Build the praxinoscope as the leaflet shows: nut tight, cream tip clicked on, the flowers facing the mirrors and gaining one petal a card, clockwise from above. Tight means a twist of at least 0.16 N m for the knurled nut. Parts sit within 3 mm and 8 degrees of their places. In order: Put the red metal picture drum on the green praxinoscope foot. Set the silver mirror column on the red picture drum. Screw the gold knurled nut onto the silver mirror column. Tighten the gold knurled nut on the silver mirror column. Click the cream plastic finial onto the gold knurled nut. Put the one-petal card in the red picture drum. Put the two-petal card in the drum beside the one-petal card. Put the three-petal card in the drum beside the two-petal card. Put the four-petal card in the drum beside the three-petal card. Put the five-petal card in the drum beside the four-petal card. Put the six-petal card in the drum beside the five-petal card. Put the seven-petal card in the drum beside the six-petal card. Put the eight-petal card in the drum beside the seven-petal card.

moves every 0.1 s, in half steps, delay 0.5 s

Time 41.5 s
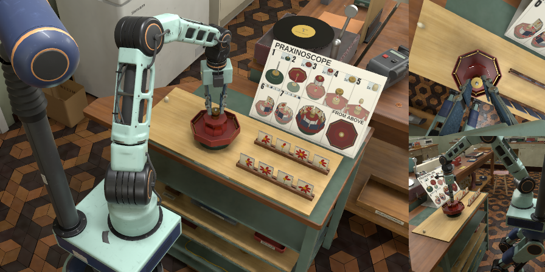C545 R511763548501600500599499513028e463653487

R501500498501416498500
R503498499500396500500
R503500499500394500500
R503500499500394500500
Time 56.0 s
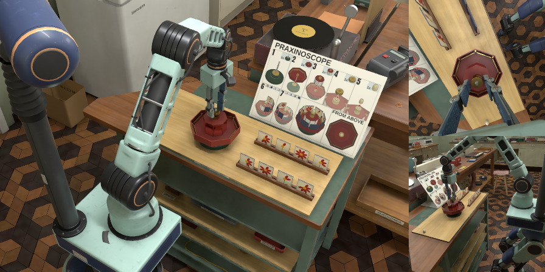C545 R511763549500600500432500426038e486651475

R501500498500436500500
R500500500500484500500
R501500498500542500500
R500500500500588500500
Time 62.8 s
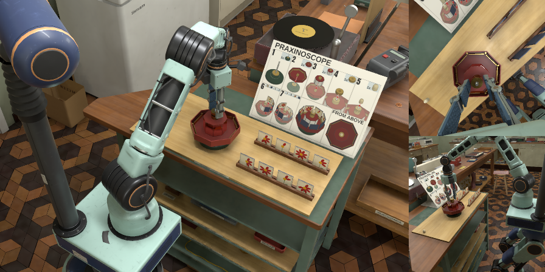C545 R511763549501600500551499414036e494653472

R500500500500602500500
R500500500500602500500
R499500502500602500500
R499500502500602500500
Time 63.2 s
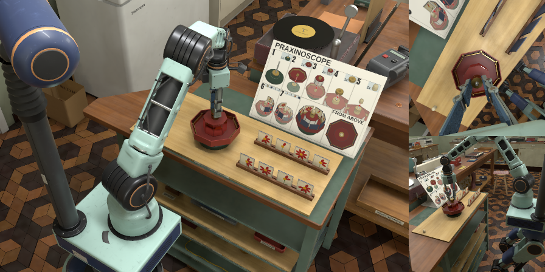C545 R511763549501600499528499404028e492653473

R499500502501602498500
R501500503501602498500
R501500503500602500500
R501500503500602500500
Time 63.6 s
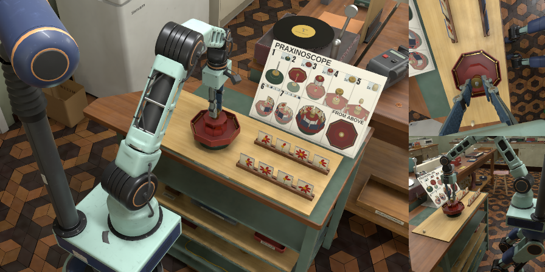C545 R511763548500600499446499416028e488652475

R501500503501600498500
R501500503503602499500
R501500503503600499500
R501500503500602500500
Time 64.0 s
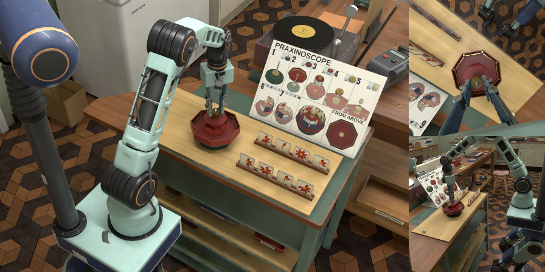C545 R511764548500600499403500477028e483651477

R501500503500602500500
R501500503501600498500
R501500503501602498500
R499500502500604500500
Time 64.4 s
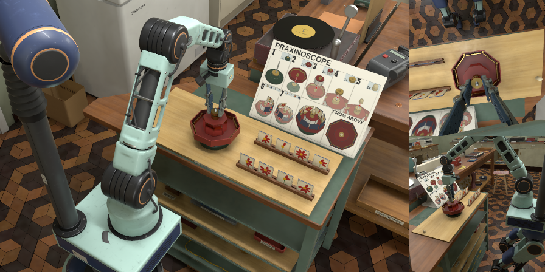C545 R511764548500600500414500550028e479651479

R499500502502604501500
R499500502500596500500
R501500503500562500500
R501500503
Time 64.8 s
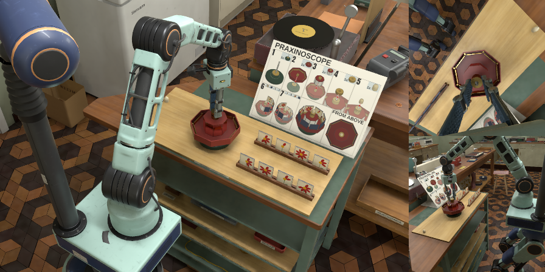C545 R511764549500600500472500596028e474651481

hold
R501500503501500498500
hold
hold
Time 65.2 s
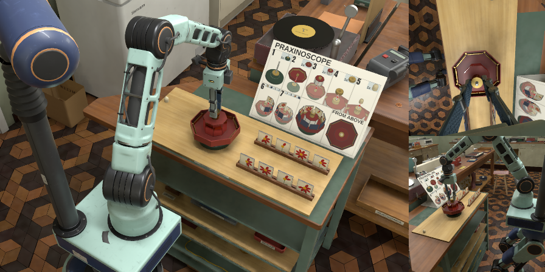C545 R511764548500600500540500591029e470651483

R501500503502534501500
R501500503503570499500
R501500503501586498500
R502500501500582500500
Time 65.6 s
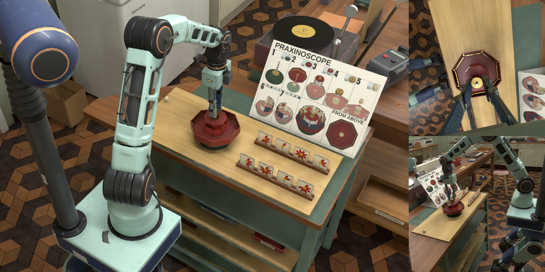C545 R511764548501600500545500589028e469652484

R503500499500552500500
hold
hold
hold
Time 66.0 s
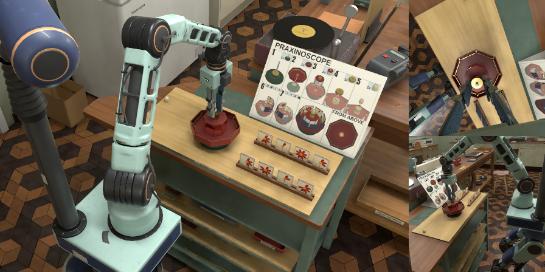C545 R511764549501600500571499570029e468652484

R502500501500504500516
hold
hold
hold
